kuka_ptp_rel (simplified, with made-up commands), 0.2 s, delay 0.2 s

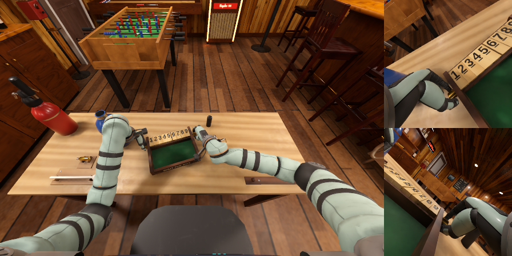R joints 43 35 -67 104 -5 -56 101, 509 -14 37, 45 30 -84, 81 26 52, 3, tips 13 28 104, 13 51 105, 6 38 52. L joints 20 13 0 113 67 -138 85, 435 227 37, -32 -26 -91, -88 -27 39, 9, tips 13 -24 104, 13 -55 105, 5 -36 62. Torso joints 245. Base. Head 0 46. Camera 137 0 582, 60 0 -80, 0 -100 0

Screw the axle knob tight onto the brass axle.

R: PTP_REL {A1 8.90, A2 0.60, A3 -1.83, A4 -2.07, A5 25.69, A6 -5.60, A7 -5.58}
R: GRIP(0.5)
L: PTP_REL {A1 -5.28, A2 3.12, A3 -5.00, A4 5.67, A5 -13.66, A6 15.14, A7 -5.81}
L: GRIP(3.2)
L: SET_thumb({thumb_x 0.1, thumb_y -0.7, thumb_z -0.9})
L: SET_index({index_x -0.1, index_y -0.4, index_z -0.7})
